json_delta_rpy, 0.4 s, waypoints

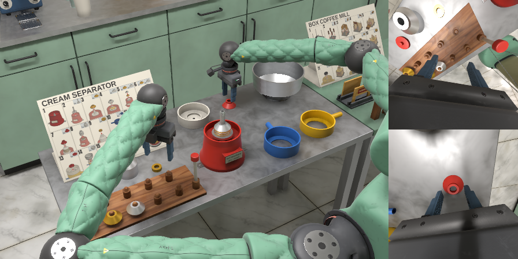R 992 -108 51, 0 0 -100, 100 5 0, 50. L 655 368 176, 0 -1 -100, -78 -63 0, 70. Base. Camera -319 736 1046, 71 -36 -60, -48 -88 -3

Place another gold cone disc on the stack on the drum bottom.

{"right": {"position": {"x": 0.2, "y": 0.1, "z": -0.1}}, "left": {"position": {"x": -29.6, "y": 136.6, "z": -42.3}, "rotation": {"roll": 0.2, "pitch": 0.1, "yaw": 0.0}}}
